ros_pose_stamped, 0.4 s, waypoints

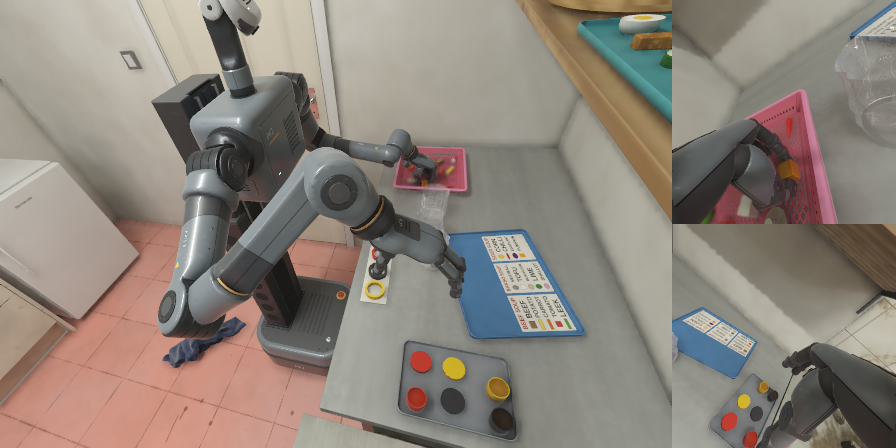R 500 -362 364, 1 0 -100, 100 8 1, 96, tips 17 -13 122, 29 106 123, 6 107 125, -18 107 121. L 502 342 21, 0 0 -100, -93 -37 0, 8, tips 16 -29 123, 25 -63 124, 6 -44 69, -13 -40 61. Base. Camera 503 -676 780, -27 67 -69, 96 25 -13
right_pose: {position: {x: 0.5002, y: -0.3619, z: 0.3642}, orientation: {x: 0.677, y: 0.736, z: 0.005, w: 0.002}}
right_gripper: {position: 0.0960}
right_thumb: {thumb_x: 0.0169, thumb_y: -0.0128, thumb_z: 0.1219}
right_index: {index_x: 0.0291, index_y: 0.1060, index_z: 0.1235}
right_middle: {middle_x: 0.0056, middle_y: 0.1070, middle_z: 0.1246}
right_ring: {ring_x: -0.0180, ring_y: 0.1068, ring_z: 0.1211}
left_pose: {position: {x: 0.5022, y: 0.3418, z: 0.0209}, orientation: {x: -0.828, y: 0.561, z: 0.002, w: 0.001}}
left_gripper: {position: 0.0079}
left_thumb: {thumb_x: 0.0162, thumb_y: -0.0289, thumb_z: 0.1229}
left_index: {index_x: 0.0250, index_y: -0.0630, index_z: 0.1244}
left_middle: {middle_x: 0.0056, middle_y: -0.0437, middle_z: 0.0686}
left_ring: {ring_x: -0.0132, ring_y: -0.0404, ring_z: 0.0606}
base: {forward: 0.0000, left: 0.0000, turn_left: 0.000}

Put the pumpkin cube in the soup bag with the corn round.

right_pose: {position: {x: 0.5003, y: -0.3619, z: 0.3642}, orientation: {x: 0.677, y: 0.736, z: 0.005, w: 0.002}}
right_thumb: {thumb_x: 0.0168, thumb_y: -0.0127, thumb_z: 0.1219}
left_pose: {position: {x: 0.4988, y: 0.3249, z: 0.0923}, orientation: {x: -0.816, y: 0.578, z: 0.001, w: 0.002}}
left_gripper: {position: 0.0000}
left_thumb: {thumb_x: 0.0177, thumb_y: -0.0361, thumb_z: 0.1212}
left_index: {index_x: 0.0250, index_y: -0.0561, index_z: 0.1225}
left_middle: {middle_x: 0.0056, middle_y: -0.0437, middle_z: 0.0643}
left_ring: {ring_x: -0.0132, ring_y: -0.0414, ring_z: 0.0576}
